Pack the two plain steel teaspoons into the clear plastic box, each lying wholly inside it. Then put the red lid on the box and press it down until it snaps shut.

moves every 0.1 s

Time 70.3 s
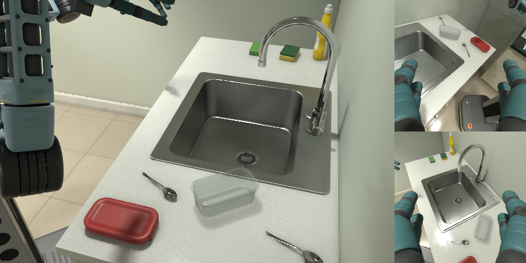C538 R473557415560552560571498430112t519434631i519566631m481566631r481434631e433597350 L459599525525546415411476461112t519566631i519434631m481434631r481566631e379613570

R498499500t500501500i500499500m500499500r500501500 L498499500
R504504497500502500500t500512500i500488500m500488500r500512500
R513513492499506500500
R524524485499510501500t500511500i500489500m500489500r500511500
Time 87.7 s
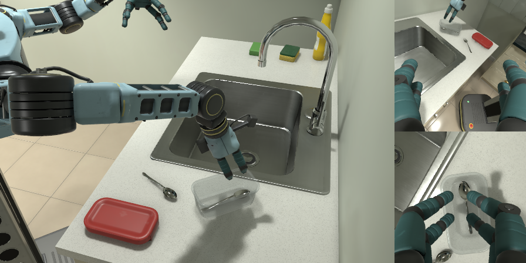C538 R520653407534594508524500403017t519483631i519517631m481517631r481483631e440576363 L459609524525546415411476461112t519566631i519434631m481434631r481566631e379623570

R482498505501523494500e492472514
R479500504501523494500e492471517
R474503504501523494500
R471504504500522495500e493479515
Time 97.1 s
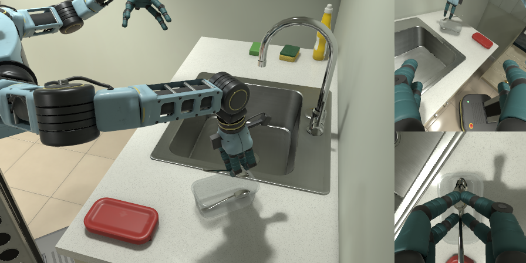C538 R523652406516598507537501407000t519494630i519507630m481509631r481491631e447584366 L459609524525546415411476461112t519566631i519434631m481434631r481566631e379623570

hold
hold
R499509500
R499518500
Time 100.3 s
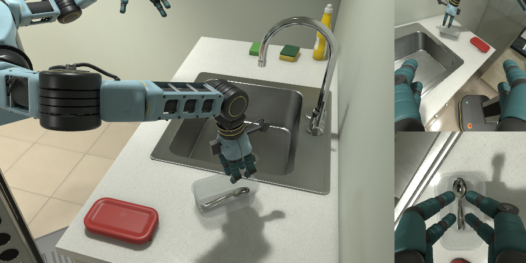C538 R523654405516599506536500407013t519486631i519515631m481514631r481486631e449577367 L459596525525546415411476461112t519566631i519434631m481434631r481566631e380612570

R498471500e501471502 L498471500e501471499
R499471500e502471502 L499472500e501471500
R498470500e501471502 L498471500e501471499
R498471500e501472502 L498472501e501472499
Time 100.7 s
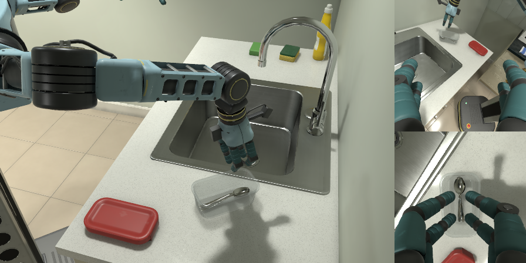C538 R523645405516599506536500407013t519486631i519515631m481514631r481486631e449567367 L459587524525546415411476461112t519566631i519434631m481434631r481566631e380602570

R498471500e501472502 L498472501e501472499
R498473500e502472502 L498473501e501473499
R498471501e502471502 L498472500e501471499
R498472501e502471502 L498473500e501472499
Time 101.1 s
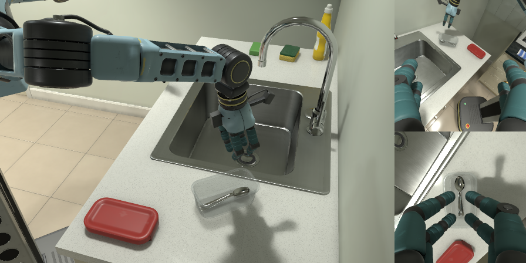C538 R523636405516599506536500407013t519486631i519515631m481514631r481486631e449558367 L459577525525546415411476461112t519566631i519434631m481434631r481566631e380593570

R498476500e503472503 L498476500e499473500
R498483500e503479503 L498483500e499480500
Re502487503
hold
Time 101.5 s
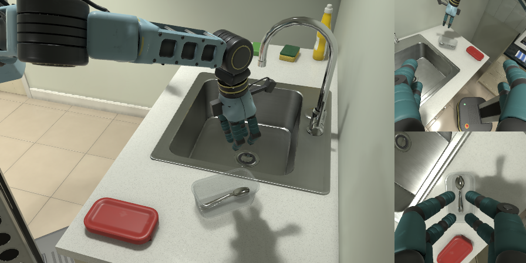C538 R522630405516599506536500407013t519486631i519515631m481514631r481486631e450550367 L459571524525546415411476461112t519566631i519434631m481434631r481566631e379586571

hold
hold
hold
R493495495501505499500t500497500i500503500m500503500r500496500
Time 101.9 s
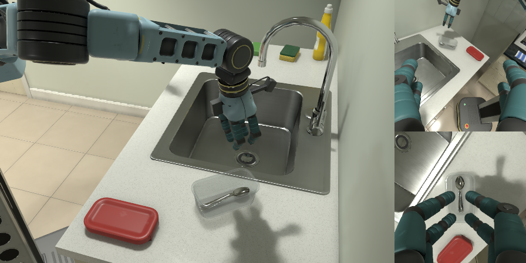C538 R523629405516599506536500407013t519486631i519515631m481514631r481486631e450550367 L459571524525546415411476461112t519566631i519434631m481434631r481566631e379585570

R486493490501510498500t500485500i500515500m500515500r500485500
R475500480501516498500t500473500i500526500m500527500r500473500
R465511474500519497500t500466500i500535500m500535500r500465500e470515468
R456522475500519497500t500463500i500539500m500539500r500461500e469506473 L498499500
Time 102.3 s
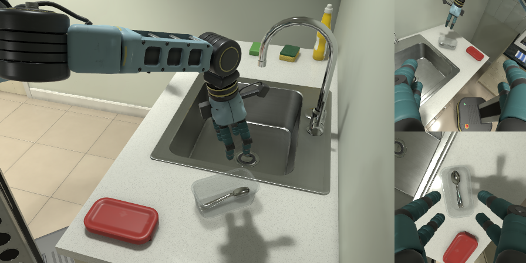C538 R517630400519598504522500402060t519460631i519537632m481537632r481463632e443553359 L459571524525546415411476461112t519566631i519434631m481434631r481566631e379585571

R449529478500518498500t500476500i500529499m500529499r500471499e471483485
R443532480500517498500t500485499r500483499
R438532481500516499500m500507499
R436531484500515499500t500498500
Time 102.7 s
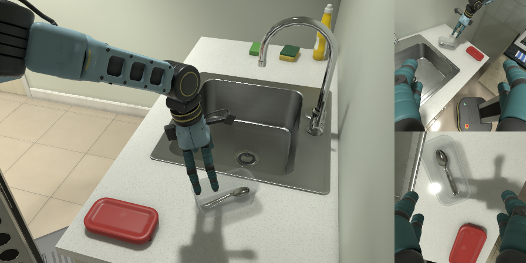C538 R500640393523597500502500400112t519434631i519565631m481565631r481435631e433545356 L459571524525546415411476461112t519566631i519434631m481434631r481566631e379585570

R435531487500514499500
R435531489500513499500
R435531491500512500500
R435531493500511500500
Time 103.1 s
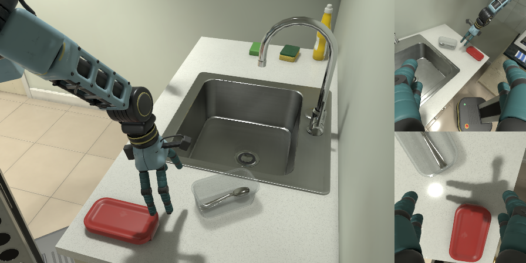C538 R478651388525597496486500401112t519434631i519566631m481566631r481434631e429538357 L459571524525546415411476461112t519566631i519434631m481434631r481566631e380585570

R437531495500511500500
R443530497500510499500
R450528498500509499500
R462524499500506499500
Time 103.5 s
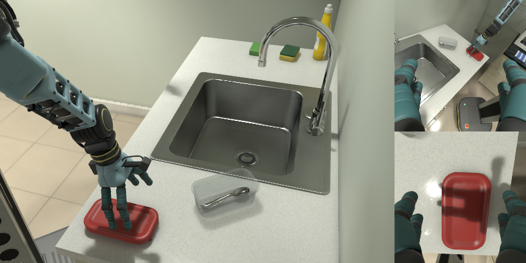C538 R459661386525597494475500403112t519434631i519566631m481566631r481434631e426543353 L459571524525546415411476461112t519566631i519434631m481434631r481566631e380585570

R474520499
R486513499
R493507499500501500500
R497502500
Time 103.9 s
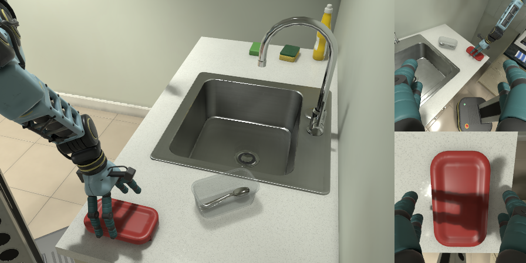C538 R453667386525596493472500404112t519434631i519566631m481566631r481434631e427548351 L459571524525546415411476461112t519566631i519434631m481434631r481566631e380585570

hold
hold
R499507500t500503500i500497500m500497500r500503500
R499514500t500504501i500494502m500494502r500506502
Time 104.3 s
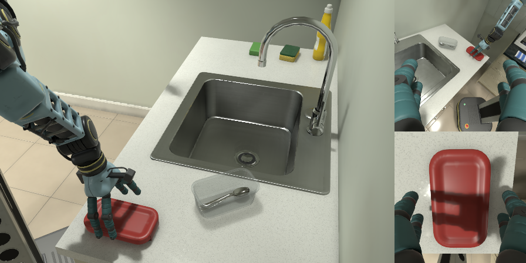C538 R452668385525596493471500404112t519436631i519564631m481564631r481436631e427549351 L459571525525546415411476461112t519566631i519434631m481434631r481566631e380585570

R499520500t500502500i500498500m500498500r500502500
R498519501t500504501i500493502m500493502r500508502
R498513501t500499499i500502499m500502499r500499499
Rt500504501i500494502m500493502r500506502
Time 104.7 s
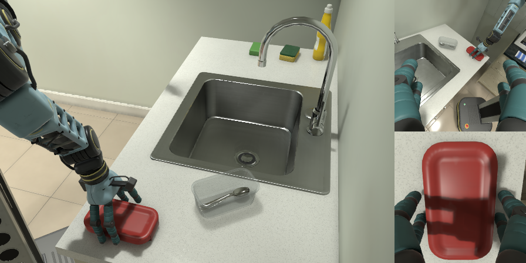C538 R452674386525597493471500404106t519438632i519561632m481561632r481440632e429556350 L459571524525546415411476461112t519566631i519434631m481434631r481566631e380585570

Rt500498500i500503499m500503499r500496499
Rt500504500i500497499m500497499r500503499
Rt500509499i500493498m500493498r500508498
R499500500i500491499m500491499r500509499
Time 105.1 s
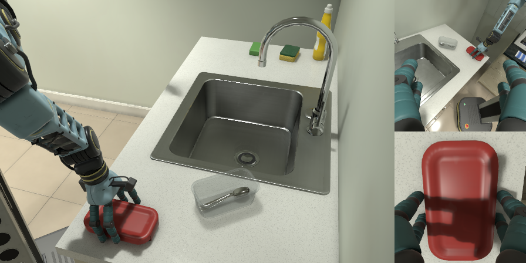C538 R452674386525597493471500404095t519445632i519556632m481556631r481444631e430556350 L459571524525546415411476461112t519566631i519434631m481434631r481566631e380585570

Rt500499500i500499500m500499500r500501500
Rt500502502i500492503m500491503r500508503
Rt500509502i500483503m500483503r500517503
Rt500512502i500480503m500479503r500521503
Ri500481502
Rm500481502r500520502
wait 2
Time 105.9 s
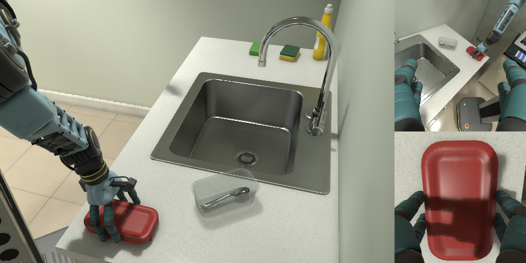C538 R452674386525597493471500404092t519445632i519554632m481554632r481445632e430556350 L459571524525546415411476461112t519566631i519434631m481434631r481566631e380585570

R501490501
R505480502500499500500
R514468504500497500500
R525461506500494500500
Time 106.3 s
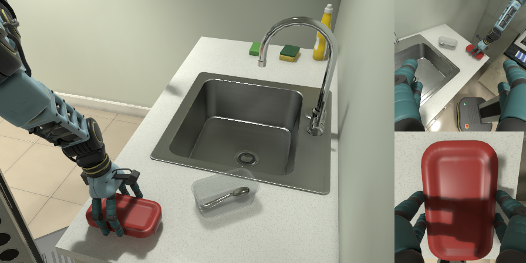C538 R455667386525597493473500404092t519445632i519554633m481554632r481445632e428551350 L459571524525546415411476461112t519566631i519434631m481434631r481566631e380585570

R538459509500489500500
R549461512500484500500
R559467515500481499500
R564474517500480499500
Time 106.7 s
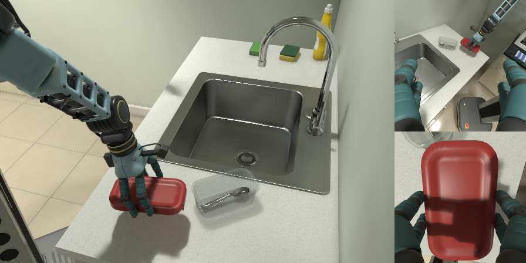C538 R472655390526597497491500400092t519445632i519554633m481554632r481445632e428542354 L459571525525546415411476461112t519566631i519434631m481434631r481566631e380585570

R567481518500479499500
R567488518501479500500
R568494518501478499500
R567499518501478499500
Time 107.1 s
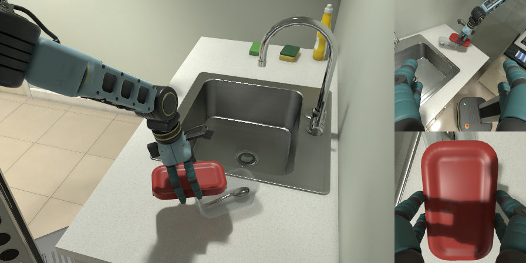C538 R496651397525597504516500401092t519445632i519554633m481554632r481445632e435549355 L459571525525546415411476461112t519566631i519434631m481434631r481566631e379585570

R562504516500479499500
R552509512500482499500
R537514507500488499500
R524515505500493499500
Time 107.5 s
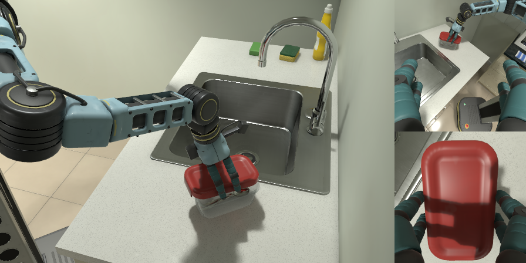C538 R513654401524597510535501406092t519445632i519554633m481554632r481445632e438578354 L459571524525546415411476461112t519566631i519434631m481434631r481566631e379585570

R512511504499496499500
R504506503
hold
hold
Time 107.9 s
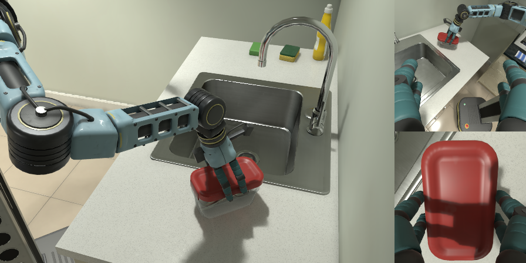C538 R515657402524597510537500407092t519445632i519554633m481554632r481445632e439587356 L459571525525546415411476461112t519566631i519434631m481434631r481566631e379585570

hold
Rt500515501i500475501m500475501r500526501
R500500502498500502500t500528500i500456496m500456496r500545496
R501500504496500504500t500536498i500445491m500444491r500556491
R503501506495501506500t500536498i500444490r500556490
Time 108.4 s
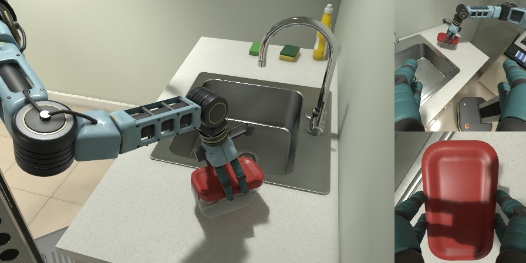C538 R516657403522597507537499407090t519447632i519554633m481554632r481447632e440589358 L459571524525546415411476461112t519566631i519434631m481434631r481566631e379585570

R503501507494501507500i500443490m500444490r500556490
R501502505495500505500
R498503503495499502500
R495503500496500498500
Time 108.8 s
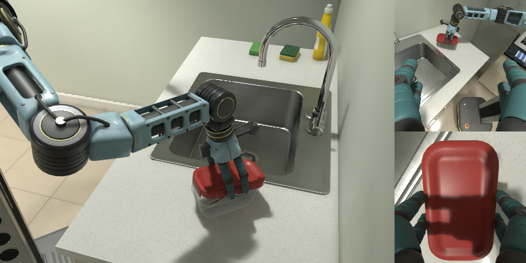C538 R517658404516599501537495407090t519447632i519554633m481554632r481447632e443595362 L459571525525546415411476461112t519566631i519434631m481434631r481566631e379585570

R492503498496500496500
R491502498497500496500
R492501498498499495500
R493503499498500494500
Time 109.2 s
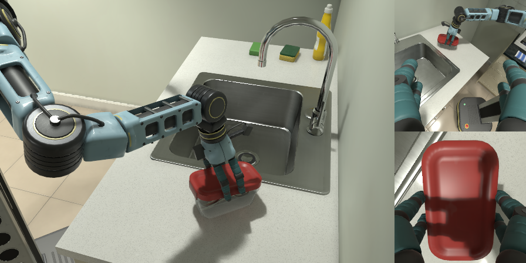C538 R515659403522598498537490408090t519447632i519554633m481554632r481447632e441593360 L459571524525546415411476461112t519566631i519434631m481434631r481566631e379585570

R494504500498500492500
R496504500498500493500
R497504499498499494500
R500502497
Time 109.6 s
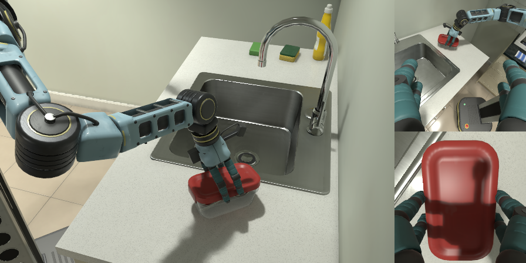C538 R514661403529596496536485408090t519447632i519554633m481554632r481447632e440591358 L459571524525546415411476461112t519566631i519434631m481434631r481566631e379585570

R501501496
R502501495501500500500
R501502495503500501500
R500503496506500502500
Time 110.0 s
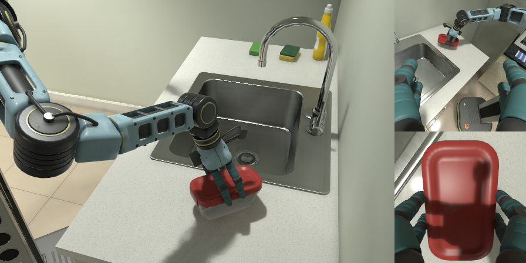C538 R515662402529596498537486408090t519447632i519554633m481554632r481447632e439591358 L459571524525546415411476461112t519566631i519434631m481434631r481566631e379585570

R499504498508500503500
R498504499509500504500
R499504499509500504500
R499505499507500503500
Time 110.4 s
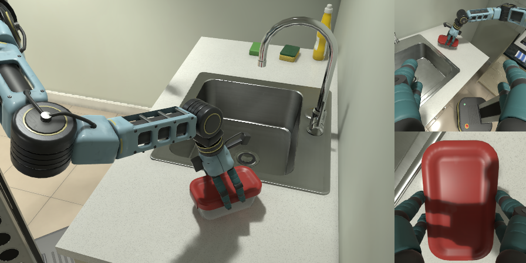C538 R515663401525597508537498407090t519447632i519554633m481554632r481447632e439590357 L459571524525546415411476461112t519566631i519434631m481434631r481566631e379585570

R499506499
R498506500
R498508501
R498510501
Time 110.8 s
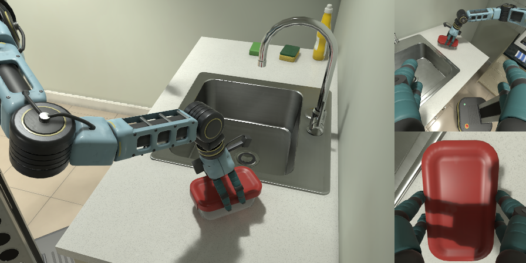C538 R515664401524596510537500407090t519447632i519554632m481554632r481447632e439590357 L459571525525546415411476461112t519566631i519434631m481434631r481566631e380585570

R498512500
R498514500500500500500
R500500499
R499500500
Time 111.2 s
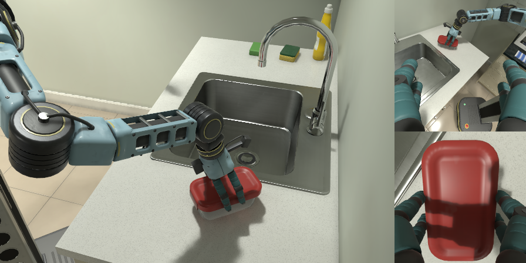C538 R515664401524597510537500407090t519447632i519554632m481554632r481447632e439591357 L459571525525546415411476461112t519566631i519434631m481434631r481566631e380585570

R500501500
hold
hold
hold
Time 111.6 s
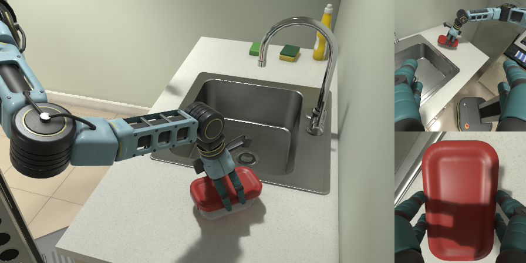C538 R515664401524597510537500407090t519447632i519554632m481554632r481447632e439590357 L459571525525546415411476461112t519566631i519434631m481434631r481566631e380585570

R499499500
hold
hold
hold
hold
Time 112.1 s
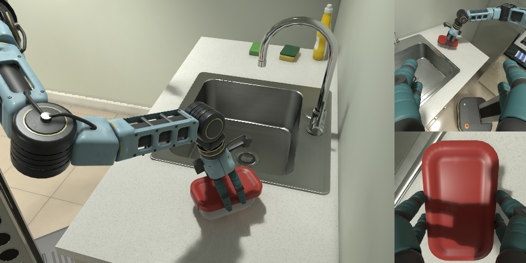C538 R515664401524597510537500407090t519447632i519554633m481554632r481447632e439590357 L459571524525546415411476461112t519566631i519434631m481434631r481566631e380585570

Rt500518501i500470500m500470500r500529500
Rt500499500i500499500m500499500r500499500
Rt500498500i500502500m500502500r500498500
Rt500496500i500504500m500504500r500497500
Rt500494500i500506500m500505500r500495500
Rt500493500i500507500m500506500r500494500
Rt500496500i500504500
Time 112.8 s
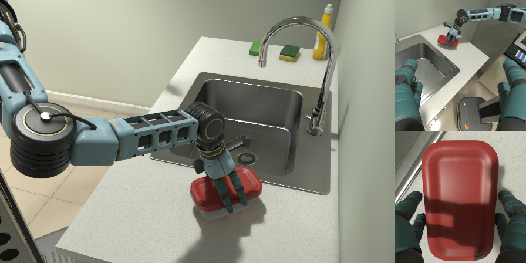C538 R515664401524597510537500407106t519439632i519561632m481561632r481440632e439590357 L459571524525546415411476461112t519566631i519434631m481434631r481566631e379585570

Rt500498499i500502499
R498495500t500497499i500503499m500504499r500496499
R497489501
R496478501t500497500
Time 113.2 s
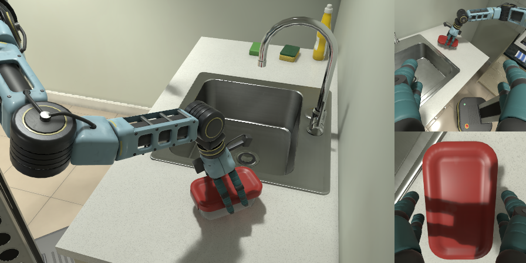C538 R515663401524597510537500407112t519435631i519565631m481565631r481436631e439589357 L459571524525546415411476461112t519566631i519434631m481434631r481566631e379585570

R496468501m500501500
R494458500501501498500r500499500
R491452500502500494500
R483452502504499489500e495401497
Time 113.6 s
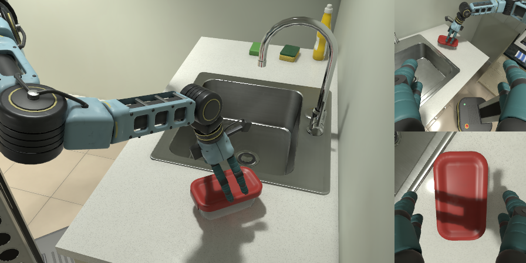C538 R514651401527596510536500407112t519434631i519566631m481566631r481434631e438576353 L459571524525546415411476461112t519566631i519434631m481434631r481566631e379585570

R474455504505499486500e487393506
R465463502506500485500
R459473501507501486500
R460483501506500489500
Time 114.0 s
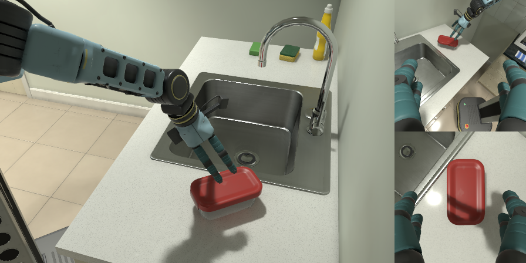C538 R505638402543589515537498407112t519434631i519566631m481566631r481434631e432544356 L459571525525546415411476461112t519566631i519434631m481434631r481566631e379585570

R466492502505500493500
R476497502503500496500
R487499502502500498500
hold
